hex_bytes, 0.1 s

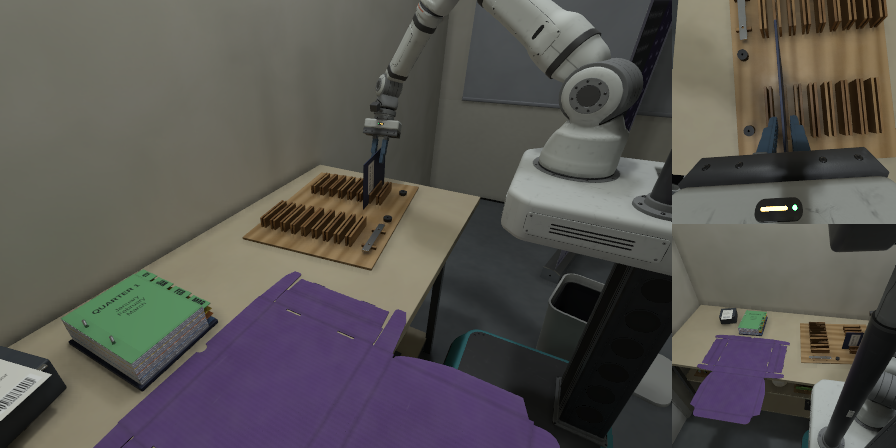R 121 405 1088, -17 91 -38, -91 0 41, 16. Base. Camera 535, -1 51 86, 100 3 0

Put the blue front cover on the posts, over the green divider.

800800800800800800FFE800800800
